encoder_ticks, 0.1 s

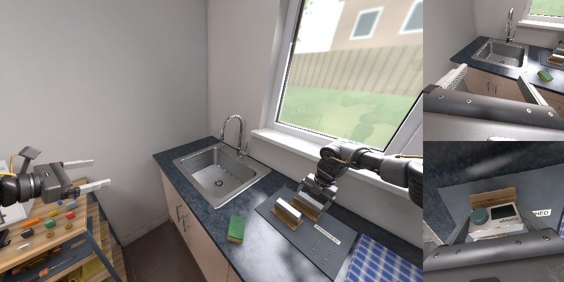R joints 98 36 -119 58 -68 21 -17, 638 -423 77, 5 8 -100, -75 -66 -9, 99. L joints 1 69 39 135 -65 -2 -91, 473 403 330, 83 -43 -35, -52 -83 -19, 110. Torso joints 812. Base. Camera 142 6 627, 89 7 -45, 7 -100 0
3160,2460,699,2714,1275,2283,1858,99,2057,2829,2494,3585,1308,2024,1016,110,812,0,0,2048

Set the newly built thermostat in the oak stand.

3150,2412,670,2647,1248,2311,1846,89,2057,2827,2495,3582,1308,2025,1012,110,812,0,0,2048
